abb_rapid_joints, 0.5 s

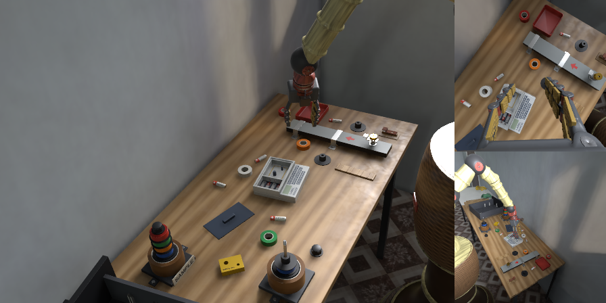R joints 19 26 13 110 -39 26 -85, 540 -255 188, 6 -31 -95, -98 -19 0, 71. Torso joints 292. Base. Camera 489 1043 1082, 19 -77 -61, -98 -15 -11
MoveAbsJ [19.2,26.2,13.1,110.5,-38.9,25.5,-85.4], vmax, fine, tool0;
g_MoveTo 71.4;
Set_torso [291.7];
Set_base [0.0,0.0,0.0];

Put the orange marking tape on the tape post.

MoveAbsJ [26.3,36.6,17.5,100.5,-47.9,22.3,-75.5], vmax, fine, tool0;
Set_base [0.2,0.1,0.0];
